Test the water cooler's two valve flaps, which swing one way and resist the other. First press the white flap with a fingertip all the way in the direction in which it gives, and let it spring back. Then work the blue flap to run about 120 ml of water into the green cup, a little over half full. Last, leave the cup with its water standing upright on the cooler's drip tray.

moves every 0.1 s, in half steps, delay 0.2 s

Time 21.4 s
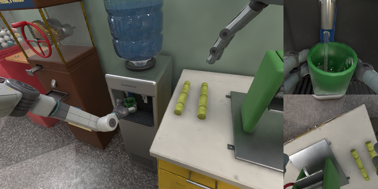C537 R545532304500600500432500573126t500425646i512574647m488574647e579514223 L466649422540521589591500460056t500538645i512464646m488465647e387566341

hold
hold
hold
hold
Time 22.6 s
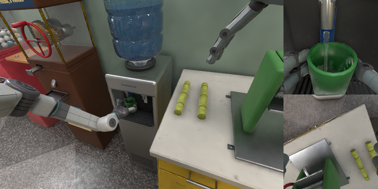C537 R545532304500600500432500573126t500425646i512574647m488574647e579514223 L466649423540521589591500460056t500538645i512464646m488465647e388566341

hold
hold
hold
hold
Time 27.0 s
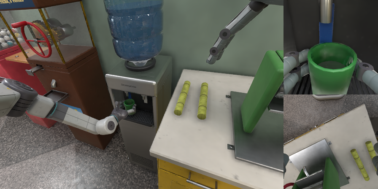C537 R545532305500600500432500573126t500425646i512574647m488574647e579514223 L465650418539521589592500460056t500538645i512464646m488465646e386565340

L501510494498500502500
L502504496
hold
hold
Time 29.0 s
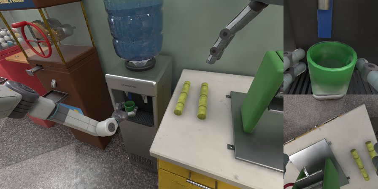C537 R545532304500600500432500573126t500425646i512574647m488574647e579514223 L465653417539523589591500460078t500548645i512453646m488453647e387567340

L483492460
L475490446500502500500
L468490429500506500500
L466486423500508500500
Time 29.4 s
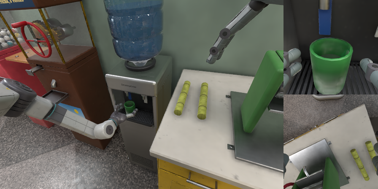C537 R545532305500600500432500573126t500425646i512574647m488574647e579514223 L462652411539523589591500460092t500555645i512446647m488446647e385565340

L468486425500510500500
L472486433500512500500
L480488452502510498500
L488490471
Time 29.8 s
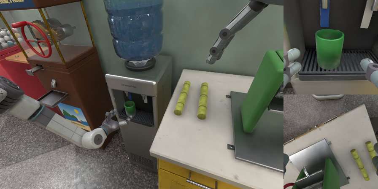C537 R545532304500600500432500573126t500425646i512574647m488574647e579514223 L455650396545524586589500454093t500556645i512446646m488445647e377559339

L495494486500502500500
hold
hold
hold
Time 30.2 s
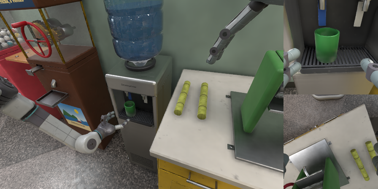C537 R545532305500600500432500573126t500425646i512574647m488574647e579514223 L453649391548524585587500451093t500556645i512446646m488445647e374556338

hold
hold
hold
hold
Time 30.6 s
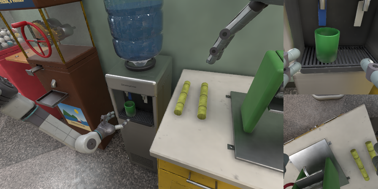C537 R545532305500600500432500573126t500425646i512574647m488574647e579514223 L453649391548524585587500451093t500556645i512446646m488445647e374556338

hold
hold
hold
hold
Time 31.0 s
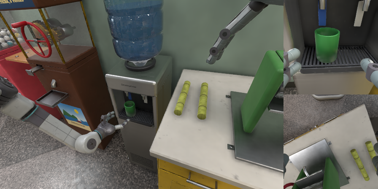C537 R545532305500600500432500573126t500425646i512574647m488574647e579514223 L453649391548524585587500451093t500556645i512446646m488445647e374556338

hold
hold
hold
hold
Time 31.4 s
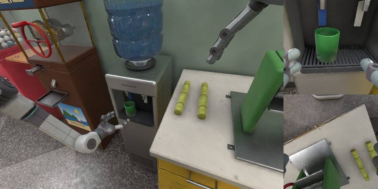C537 R545532305500600500432500573126t500425646i512574647m488574647e579514223 L453649391548524585587500451093t500556645i512446646m488445647e374556338

hold
hold
hold
hold
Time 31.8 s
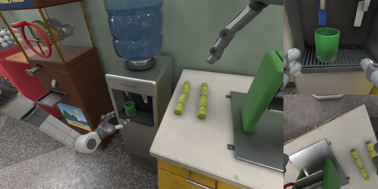C537 R545532305500600500432500573126t500425646i512574647m488574647e579514223 L453649391548524585587500451093t500556645i512446646m488445647e374556338

done
